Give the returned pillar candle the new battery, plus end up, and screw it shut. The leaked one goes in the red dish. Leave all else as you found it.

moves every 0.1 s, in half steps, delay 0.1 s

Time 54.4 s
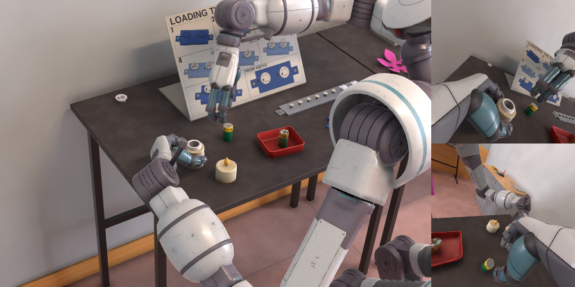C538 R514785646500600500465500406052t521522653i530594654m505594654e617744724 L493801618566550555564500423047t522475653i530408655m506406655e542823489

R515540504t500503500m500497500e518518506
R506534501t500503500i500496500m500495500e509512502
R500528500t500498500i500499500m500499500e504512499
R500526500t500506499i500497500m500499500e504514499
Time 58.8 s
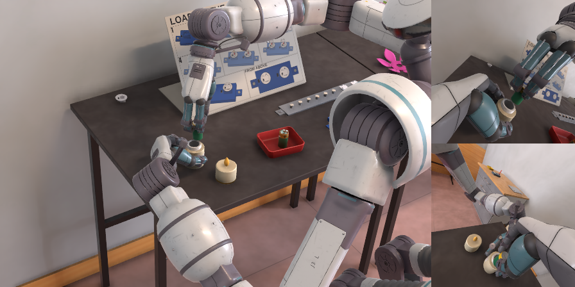C538 R496779621501600500465500406016t522539653i530574654m506577655e593738709 L493801618566550555564500423047t522475653i530408655m506407655e542823489

Rt501511497i499493498
Rt501510497i500494498m500495498
Rt501512497
Ri500493497
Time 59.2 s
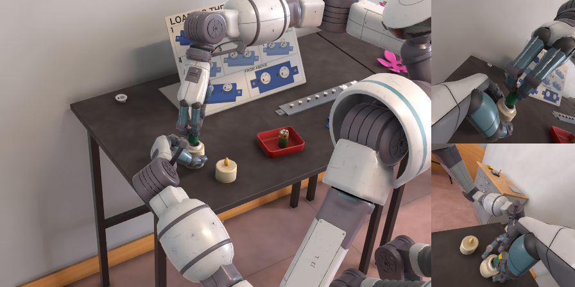C538 R494780620501600500465500406016t522539653i530574654m505576654e592739707 L493801618566550555564500423047t523475653i530408655m506407654e542823489

R504502499m501495498
R508504498
R506508499t501513496i499493498
R502510500t501515496i499492498m501494498 Lt501472493
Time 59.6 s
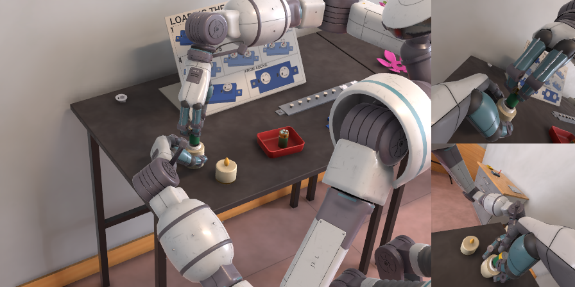C538 R495780619500600500465500406016t522539653i530574654m506576655e592739708 L493801618566550555564500423047t523475653i530408655m506407654e542823489

R500510500m500494497
R500510500i499491497
R500512502t501514496
R500500500i499492497
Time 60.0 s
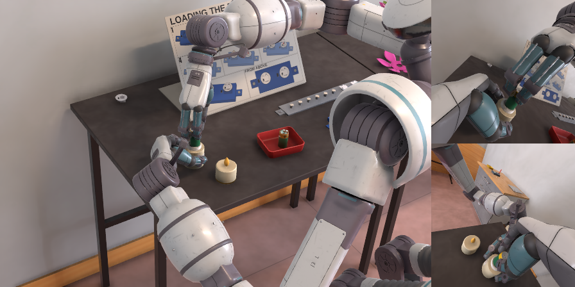C538 R495782619500600500465500406016t522539653i530574654m505576654e592740708 L493801618566550555564500423047t521474653i530408655m506406654e542823489

hold
hold
hold
hold
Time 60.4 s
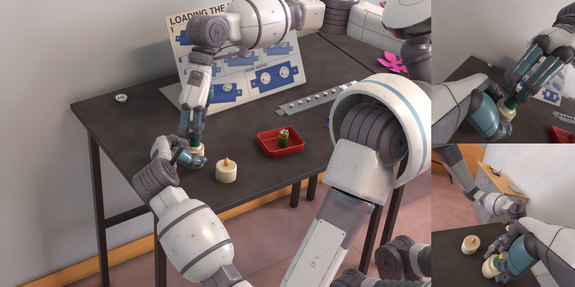C538 R495782619500600500465500406016t522539653i529574654m505576654e592740708 L493801618566550555564500423047t521474653i530408655m506406654e542823489

hold
R500492502
R500484502500500502500
R500486500t501515495i500491497
hold
